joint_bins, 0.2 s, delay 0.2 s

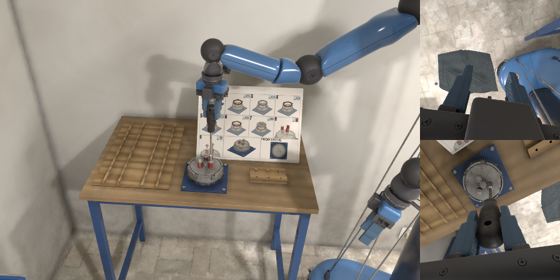R joints -2 51 58 0 -109 -64, 697 -196 289, 0 0 -100, -91 41 0, 31. L joints 0 -37 138 0 -80 -29, 286 215 144, 34 0 -94, -45 -88 -17, 50. Torso joints 830. Base. Camera 748 906 920, -3 -83 -56, -100 4 1

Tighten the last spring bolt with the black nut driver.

127 129 126 128 128 219 59 128 128 128 128 128 128 135 128 128 128 128
